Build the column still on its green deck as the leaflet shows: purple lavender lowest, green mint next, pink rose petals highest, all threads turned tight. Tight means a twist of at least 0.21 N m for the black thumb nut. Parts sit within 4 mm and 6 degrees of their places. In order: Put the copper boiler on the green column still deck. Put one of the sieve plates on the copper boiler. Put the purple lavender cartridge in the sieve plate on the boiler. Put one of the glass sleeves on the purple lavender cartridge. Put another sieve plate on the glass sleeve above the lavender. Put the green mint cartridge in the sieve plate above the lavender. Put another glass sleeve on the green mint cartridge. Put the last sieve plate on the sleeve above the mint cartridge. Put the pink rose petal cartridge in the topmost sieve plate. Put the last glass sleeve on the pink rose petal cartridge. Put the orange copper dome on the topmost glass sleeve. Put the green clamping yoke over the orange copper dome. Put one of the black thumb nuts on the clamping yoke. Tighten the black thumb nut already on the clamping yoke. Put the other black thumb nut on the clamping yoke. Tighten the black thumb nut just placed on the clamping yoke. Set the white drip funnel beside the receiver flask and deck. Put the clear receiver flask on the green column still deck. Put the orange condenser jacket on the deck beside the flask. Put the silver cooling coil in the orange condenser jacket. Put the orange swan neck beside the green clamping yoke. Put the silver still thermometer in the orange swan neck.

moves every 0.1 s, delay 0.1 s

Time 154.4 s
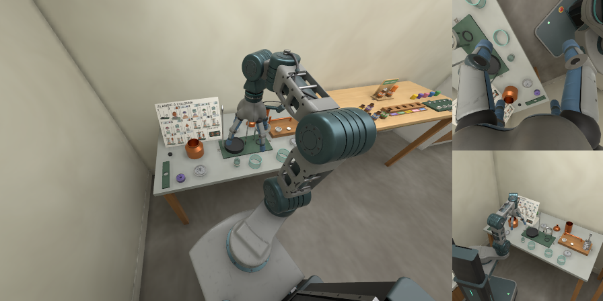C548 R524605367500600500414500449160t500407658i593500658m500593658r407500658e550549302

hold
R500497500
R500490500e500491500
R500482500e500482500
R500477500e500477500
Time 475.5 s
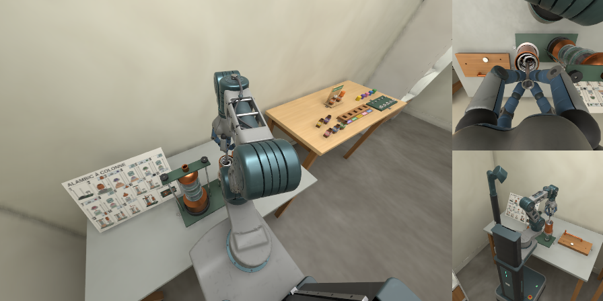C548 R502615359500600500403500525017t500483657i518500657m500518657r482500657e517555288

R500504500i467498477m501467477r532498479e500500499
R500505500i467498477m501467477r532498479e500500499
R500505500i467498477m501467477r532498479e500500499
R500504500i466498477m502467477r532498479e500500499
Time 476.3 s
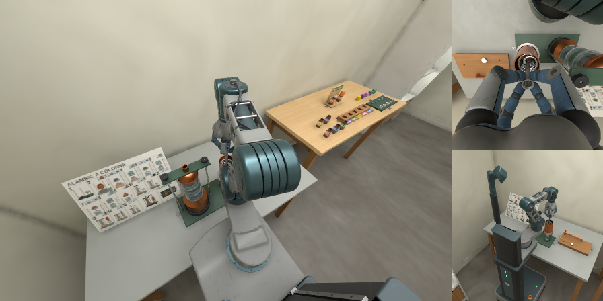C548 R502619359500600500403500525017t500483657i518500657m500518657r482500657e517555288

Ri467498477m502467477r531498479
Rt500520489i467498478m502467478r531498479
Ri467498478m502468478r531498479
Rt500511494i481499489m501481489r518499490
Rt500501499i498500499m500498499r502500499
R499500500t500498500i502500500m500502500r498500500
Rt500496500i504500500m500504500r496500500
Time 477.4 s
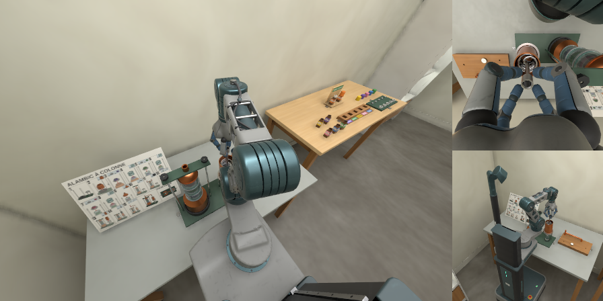C548 R502619359500600500403500525039t500471657i528500657m500529657r471500657e517555288

R500495500t500492500i509500500m500509500r491500500
R500485500
R501478502
R500477508e492495508
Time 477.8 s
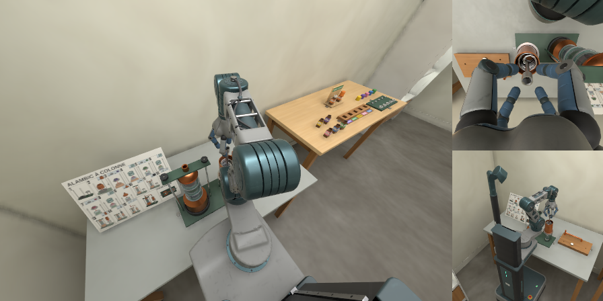C548 R502615359500600500403500525055t500463657i537500658m500537657r463500657e517555288

R501481518e477491514
R503488530e480488526
R505498539
R510512543
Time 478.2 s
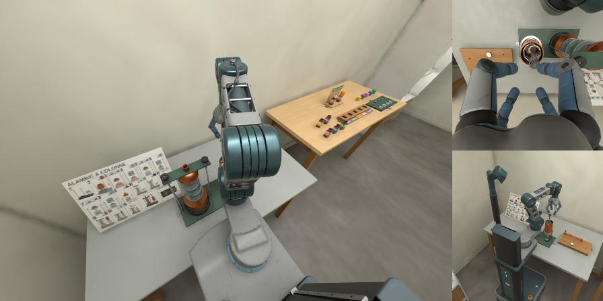C548 R503608371500600499403500525058t500462657i538500657m500539657r461500657e511551300

R512524542
R512532538
R514536535
R517537533502501500500
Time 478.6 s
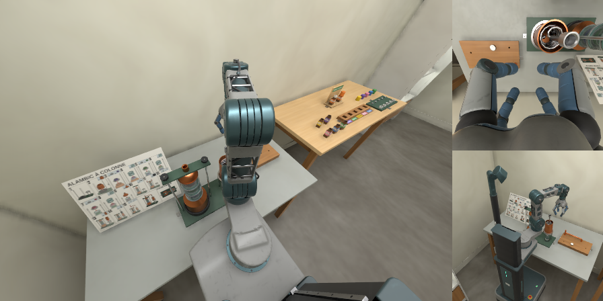C548 R508619386500600499403500525058t500462657i538500657m500539657r461500657e511549313

R517537532
R518538531
R519539530
R520538529
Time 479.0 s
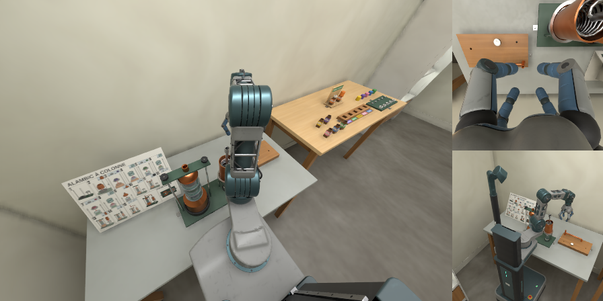C548 R515635399500600499403500526058t500462657i538500657m500539657r461500657e514549328

R520538529
R521538529
R521539528
R521539528
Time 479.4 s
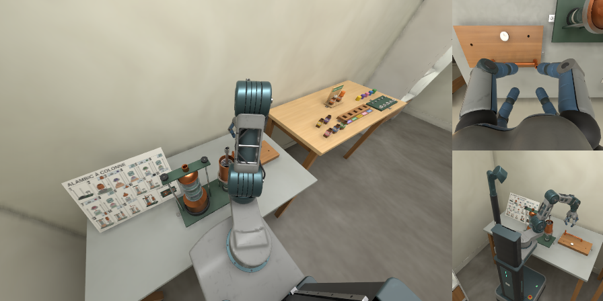C548 R524652412500600499403500526058t500462657i538500657m500539657r461500657e518554345

R520538527
R520537525
R517534521
R513527516
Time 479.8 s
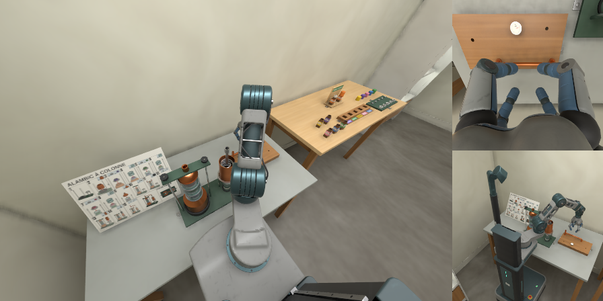C548 R533670424500600499403500526058t500462657i538500657m500539657r461500657e525566363

R507518510
R503508504
R501502501
hold
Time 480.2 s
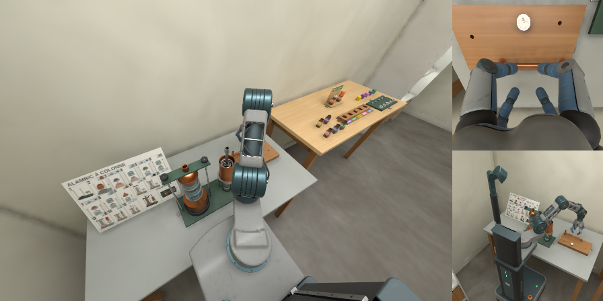C548 R535674426500600500403500526058t500462657i538500657m500539657r461500657e527570366

hold
R497509498t500504500i495500500m500495500r504500500
R494520496
R495528496t500504500i495500500r504500500
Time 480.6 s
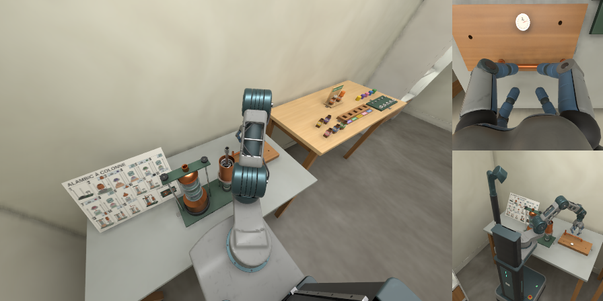C548 R534679426500600500403500526052t500465657i535500657m500535657r464500657e526571368

R497531498t500501500i499500500m500499500r501500500
R499527499t500506498i491500497m500491497r509500497
R500520500t500502500i499500500m500498500r502500500
R500510500t500504499i492500498m500492498r507500498
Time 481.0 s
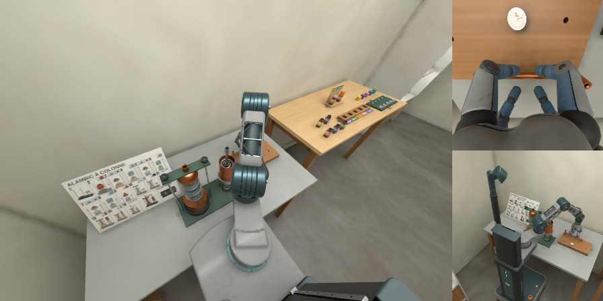C548 R533690425500600500403500526042t500469656i530500656m500530656r469500656e527576372

R500503500t500498501i502500501m500503501r497500501
Ri503500501m500503501r498500501
Rt500498501i505500502
Ri504500501r499500501
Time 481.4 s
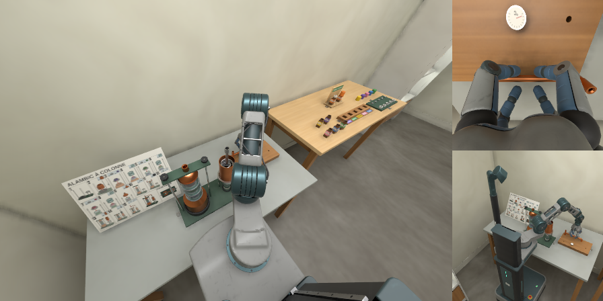C548 R533691425500600500403500526045t500468657i531500657m500531657r468500657e527577372

R500500499i501500500
R499500495
R497500493
R498500495
R499500498
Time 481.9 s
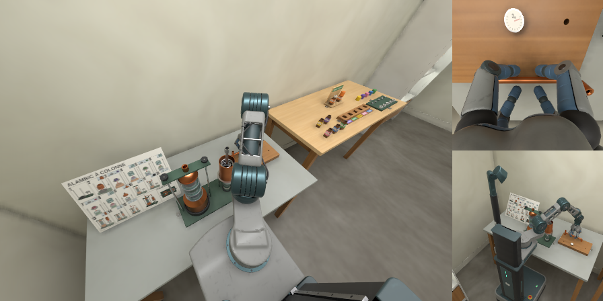C548 R533691424500600501403500526046t500467657i533500657m500532657r467500657e526576371

R500500500499500500500
hold
hold
Rt500506500i494500500m500495500r506500500
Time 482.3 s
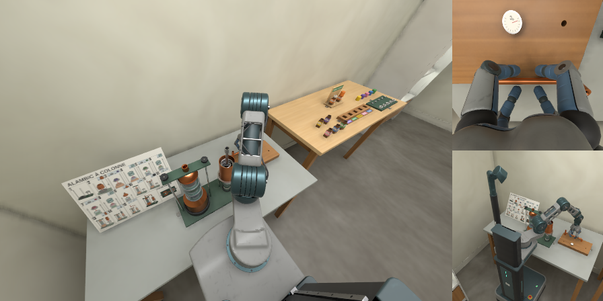C548 R533691423500600500403500526046t500467657i533500657m500532657r467500657e526576371

Rt500512500i488500500m500489500r512500500
Rt500512500i488500500m500489500r512500500
Rt500512500i488500500m500488500r512500500
Rt500505500m500490500r505500500
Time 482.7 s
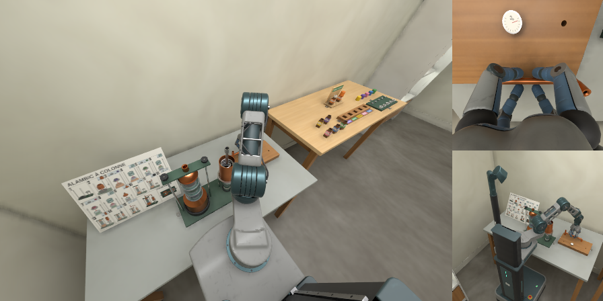C548 R533691423500600500403500526028t500478658i524500658m500524657r477500658e526576371

Rt500503498i496500498m500497498r504500498
Rt500508495i488500493m500489493r513500493
Rt500514492i480500488m500481488r521500488
R500498500t500515492i478500488m500478488r523500487
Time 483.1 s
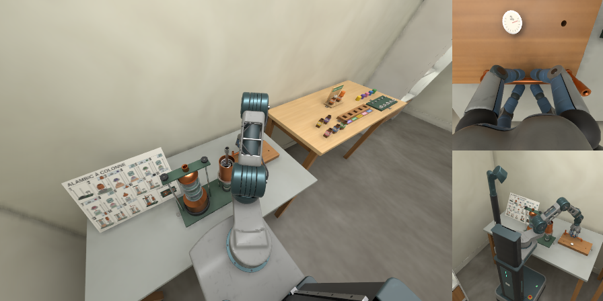C548 R533691423500600500403500526022t500480657i520500658m500521658r479500658e526576371

R500489500
R499480499i480500489m500480489
R496476497t500513493
R492474494
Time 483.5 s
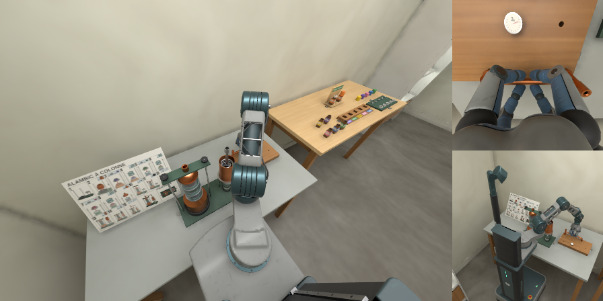C548 R532687423500600500403500526019t500481657i519500657m500520657r480500657e526573370

R486468489
R481461484
R479457482
R479456481
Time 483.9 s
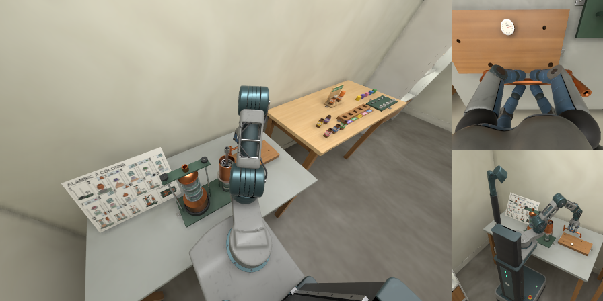C548 R527673418500600500403500526019t500481656i519500657m500520657r480500657e522564361

R479457479
R479457478
R479457477
R480457477
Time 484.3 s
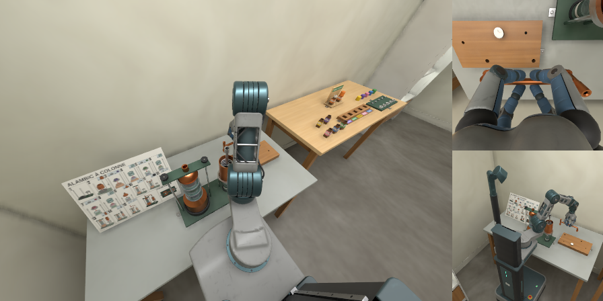C548 R517652409500600501403500526019t500481656i519500657m500520657r480500657e515553342

R481457476
R482458475
R482458474
R483458473e491496466
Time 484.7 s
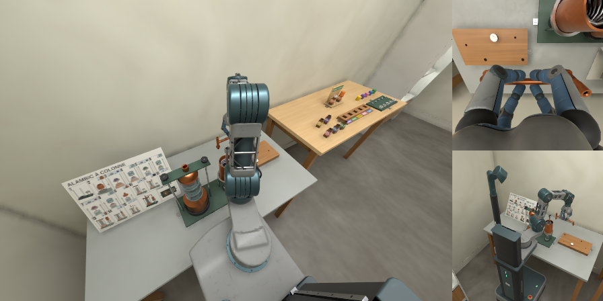C548 R510636399500600501403500526019t500481656i519500657m500520657r480500657e513550330

R484459471
R484459470
R485460469
R485461468
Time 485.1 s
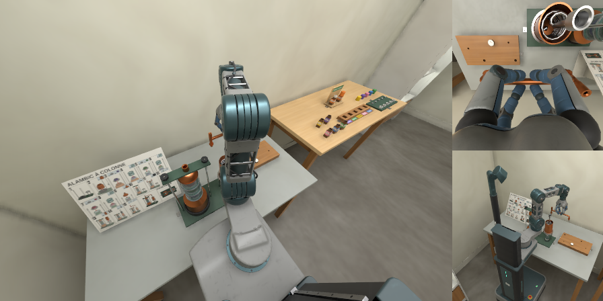C548 R503618387500600501403500526019t500481656i519500657m500520657r480500657e510548315

R484464467
R484466467
R483469464
R481473461
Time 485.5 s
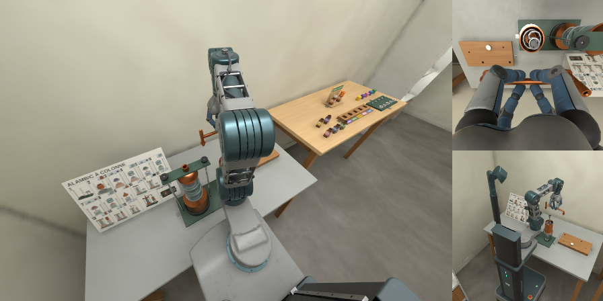C548 R496603373500600501403500526019t500481656i519500657m500520657r480500657e509550303

R477483457
R475494457499499500500
R477506463
R481514471t500512494m499479489
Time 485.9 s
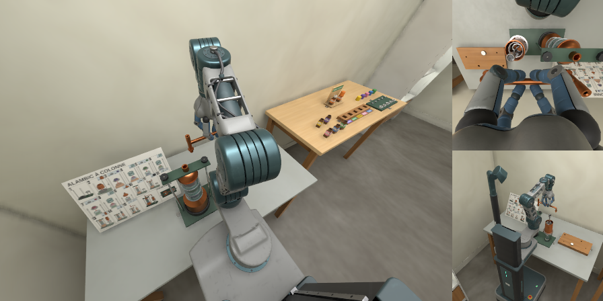C548 R487596355500600501403500526019t500481656i519500657m500520657r480500657e509553290

R488517483
R494516492
R498510498
R500503500500500500500
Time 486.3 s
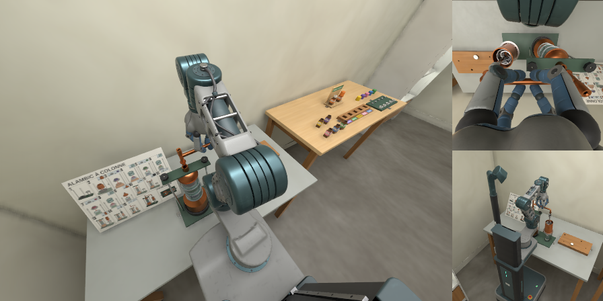C548 R481602347500600500403500525019t500481656i519500657m500520657r480500657e511556284

R500500500m499480488
Rm499480488
Rm499479488
R501501500m499480489
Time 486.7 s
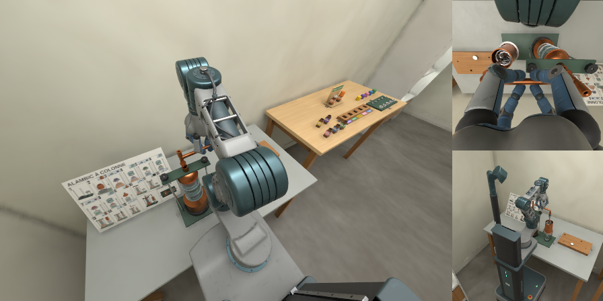C548 R481603347500600500403500525019t500481656i519500657m500520656r480500657e511556283

R501503500500501500500i480500488m499480489
R501505500m499480489
R501505500m499480489
R500505500m499480489
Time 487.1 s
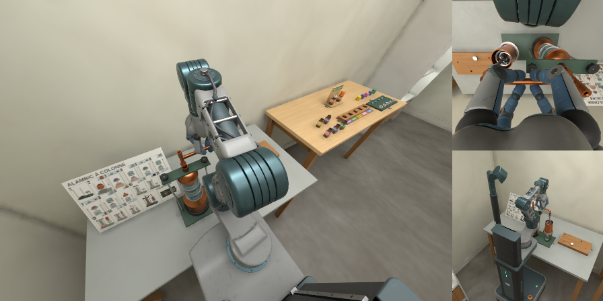C548 R481605347500600500403500526019t500481656i519500657m500520656r480500657e511556283

R500505500m499480489
R500505500m499480489
R500505500m499480489
R500505500m498480489
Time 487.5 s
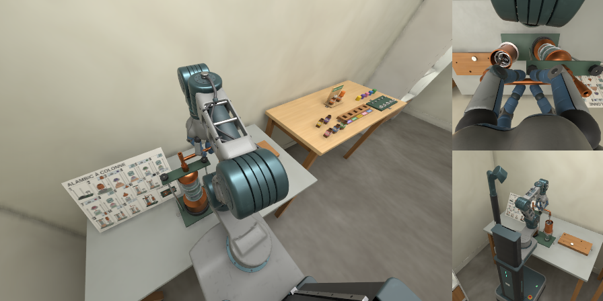C548 R481607347501600500403500526019t500481656i519500656m500519656r480500657e511556282

R500505500m498480489
Rm498480489
R500500500m498480489
Rm498480489
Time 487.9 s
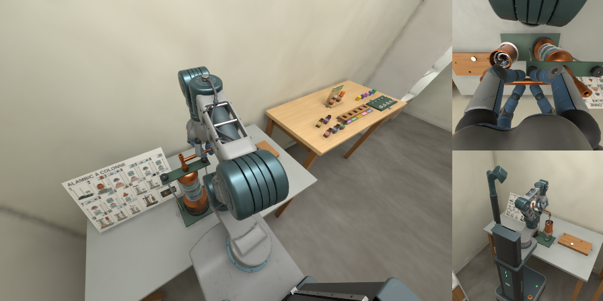C548 R481608347500600500403500526019t500481656i519500656m500519656r481500657e511557282

R500500500i480499489m498480489
Rm498480489
Rm498480489
Rm498480489r522499487
Rt500510495i483499491m498483491r519499490
Rt500504498i493500497m499493497r508500496
Rt500499500i501500500m500501500r499500500
Rt500497500i503500500m500503500r497500500
Rt500496500i504500500m500504500r496500500
